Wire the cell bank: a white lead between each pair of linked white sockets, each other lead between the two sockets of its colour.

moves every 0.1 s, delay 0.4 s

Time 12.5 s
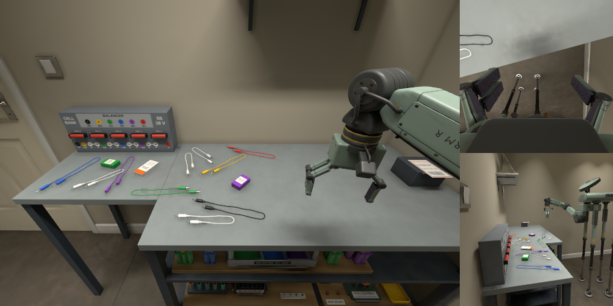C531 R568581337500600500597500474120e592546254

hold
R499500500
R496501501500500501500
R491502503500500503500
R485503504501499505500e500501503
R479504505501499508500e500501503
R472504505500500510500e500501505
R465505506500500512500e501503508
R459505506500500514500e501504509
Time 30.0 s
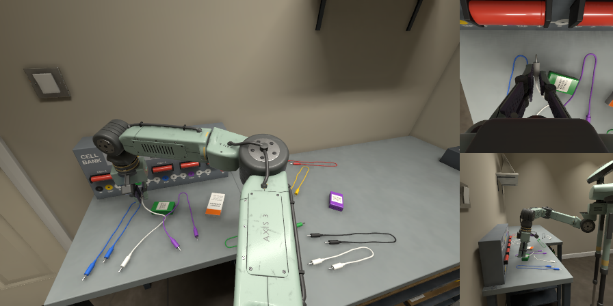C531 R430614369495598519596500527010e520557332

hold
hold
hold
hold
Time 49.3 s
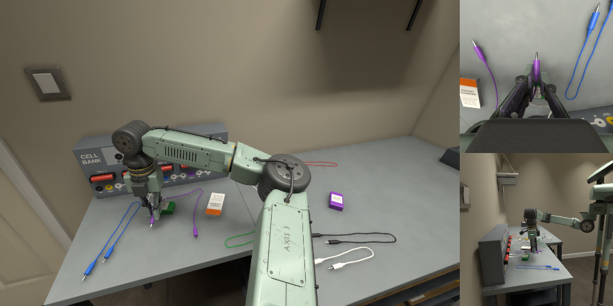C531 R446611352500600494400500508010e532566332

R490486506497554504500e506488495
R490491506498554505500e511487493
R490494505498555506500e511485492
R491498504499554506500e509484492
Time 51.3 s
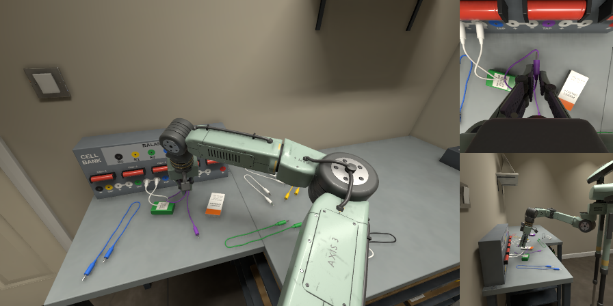C531 R469612378490594532596501527010e557561320

hold
hold
R500500499
hold
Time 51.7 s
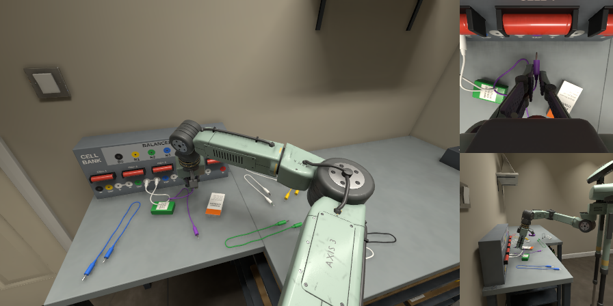C531 R470615383491594532596500527010e556563322

hold
R499500506501499500500
R497501515
R495501519501499500500
R495501518501499500500
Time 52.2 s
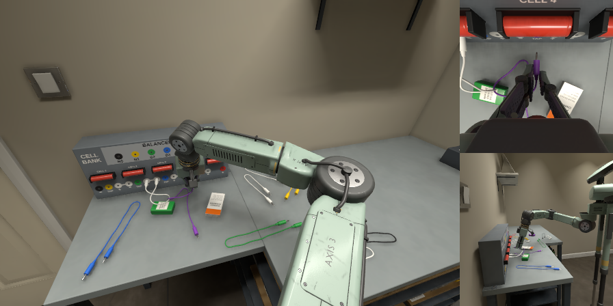C531 R470615383491594532596500527010e556562322

R497500512502499501500
R499499507504500501500
R499499504506500502500
R500498503507500502500
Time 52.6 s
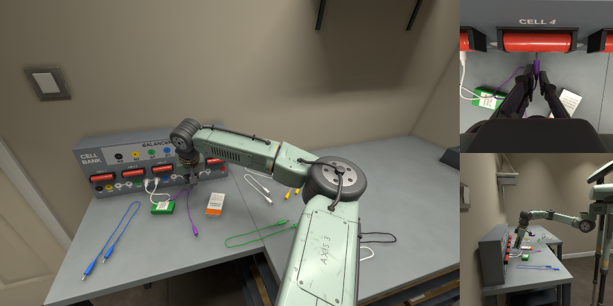C531 R469615388491594533596500528010e553563323

R500498503508500502500
R499498503509500502500e508498495
R499498505507500502500
R498499509504500502500
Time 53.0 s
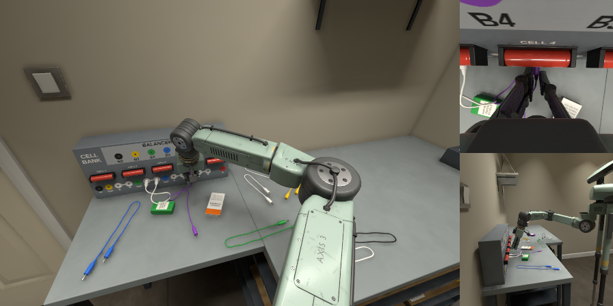C531 R468615392489592537596500529010e554565323

R497499510
R497499510
R498500508
R499500508
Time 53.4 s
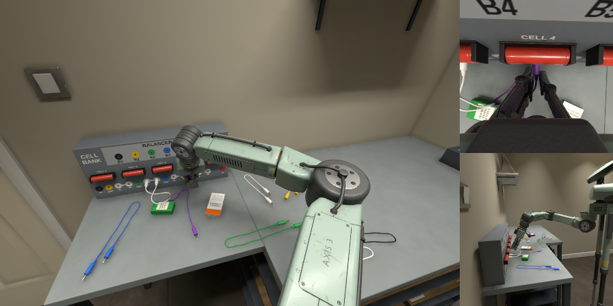C531 R468616393487589545596500529010e555565323

R500500506
R500500504
R500500502
hold
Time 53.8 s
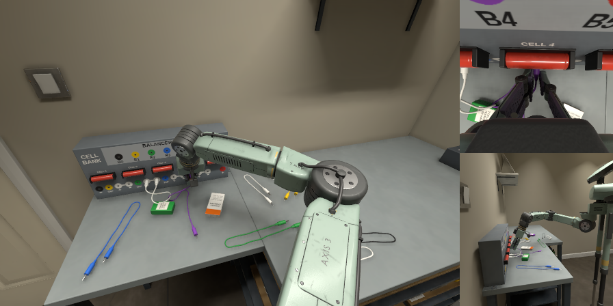C531 R467616394487589544596500529010e555565323

R500499501
hold
hold
R500499501501501500510
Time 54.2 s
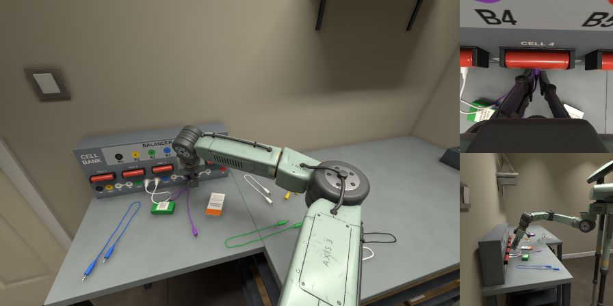C531 R468616393486588545596500529010e556565323

R500499500
R501494496
R503489491501501500508
R509483486500505500500e506485492
R516480484498512500500
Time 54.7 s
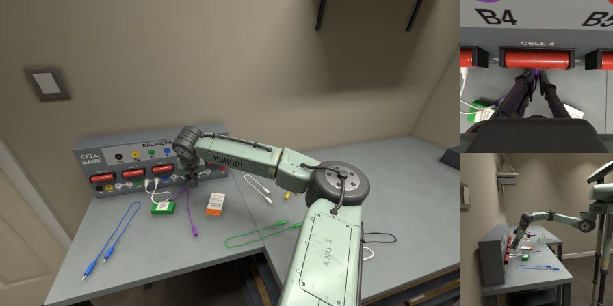C531 R468615394486588546596500529012e556565322

R526485488496525500500
R534493493494536500500e495482497
R540497495492543500500e494483498
R542497495492546502500e494487499
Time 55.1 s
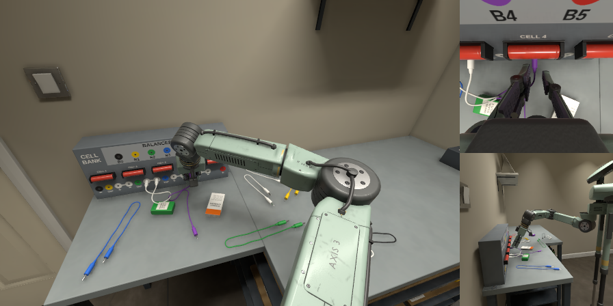C531 R470610389489588547597500523022e557562320

R543498495493547503500e498492498
R543499495493546504500e501495497
R543499495494546505500e505498496
R542500495495545505500e508501495
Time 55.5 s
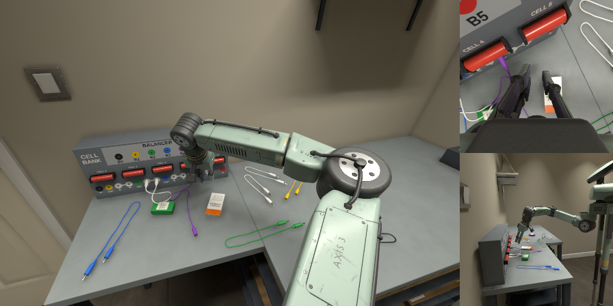C531 R485607386511592538596501471022e557555318

R542501494497545506500e511502493
R542500495498546506500e514503490
R541499495499546507500e516503488
R540500495500546507516e519503485
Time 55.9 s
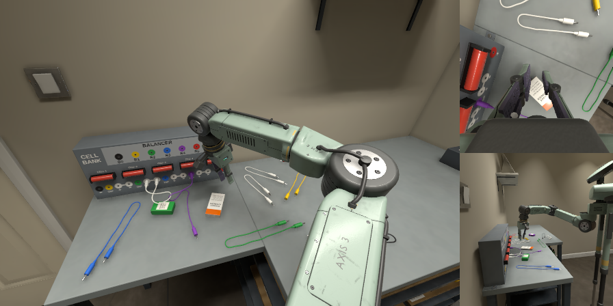C531 R506606384524596514548500412022e559553316

R539500496502544507500e520503484
R537500496503542506500e520502482
R529503497502534505500e516503485
R520507498502524503500
